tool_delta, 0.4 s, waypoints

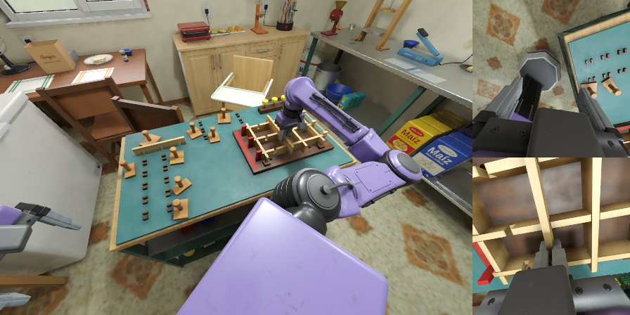R 202 475 487, 0 100 0, 94 0 35, 9. L -321 311 32, 0 100 0, 16 0 99, 94. Base. Head -52 52. Camera 561, 0 78 62, 100 0 0

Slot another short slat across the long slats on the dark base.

R500501507500500500491 L500500500
